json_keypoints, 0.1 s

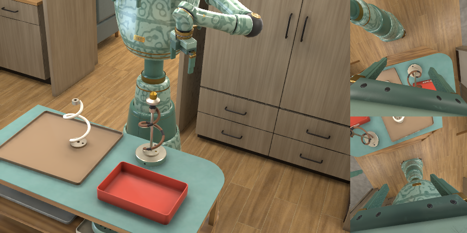R 285 24 518, 0 0 -100, 0 -100 0, 110. L 346 326 350, -11 -5 -99, 44 89 -9, 110. Base. Camera 1754 1017 1108, -75 -38 -54, -48 87 6
{"right": {"points": [284.7, 23.8, 637.7, 284.6, 88.6, 517.5, 284.5, -41.4, 517.8]}, "left": {"points": [358.2, 331.6, 469.2, 374.2, 383.6, 344.1, 316.9, 267.5, 356.1]}, "base": [0.0, 0.0, 0.000]}

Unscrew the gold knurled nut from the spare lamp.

{"right": {"points": [284.7, 23.7, 638.0, 284.6, 88.5, 517.9, 284.5, -41.5, 518.0]}, "left": {"points": [366.2, 299.8, 473.6, 407.5, 343.2, 350.9, 314.1, 253.0, 356.5]}}
